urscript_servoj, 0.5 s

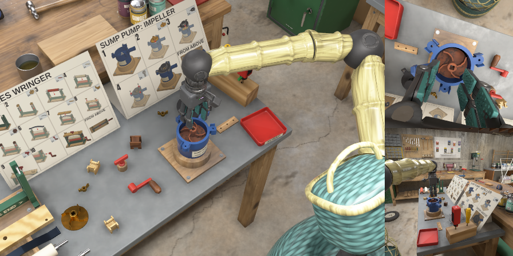R joints 111 33 83 107 108 89 -114, 678 -26 204, 1 0 -100, -11 99 0, 46. Torso joints 522. Base. Camera -73 480 1371, 49 -33 -80, -52 -85 3
servoj([1.9406, 0.5739, 1.4420, 1.8590, 1.8774, 1.5524, -1.9934])
rq_move(150)
set_torso([0.522])
set_base([0.000, 0.000, 0.0000])

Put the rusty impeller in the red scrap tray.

servoj([1.9324, 0.5703, 1.4374, 1.8740, 1.8756, 1.5401, -1.9841])
rq_move(159)
set_base([0.000, 0.000, -0.0002])
